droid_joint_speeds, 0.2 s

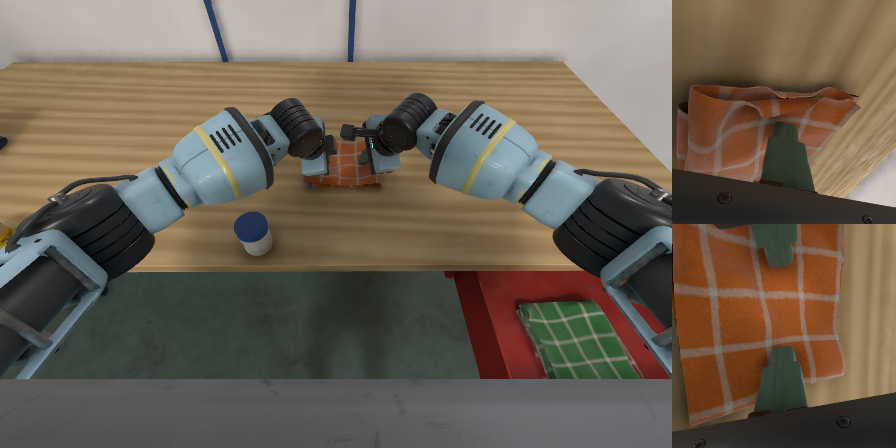R joints 98 19 -76 68 57 -57 -55, 704 -67 818, 49 28 -83, 82 18 54, 0. L joints 96 12 -73 67 45 -62 -31, 703 27 819, 55 -19 -82, 84 10 54, 0. Torso joints 384. Base. Head 0 55. Camera 194 0 1275, 57 0 -82, 0 -100 0

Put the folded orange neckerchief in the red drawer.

[0.00, 0.01, 0.00, 0.02, 0.00, 0.00, 0.00, 1.00, 0.00, -0.01, 0.00, 0.00, -0.01, -0.01, 0.01, 1.00, 0.000, -0.002, -0.010, 0.00, 0.00, 0.00]
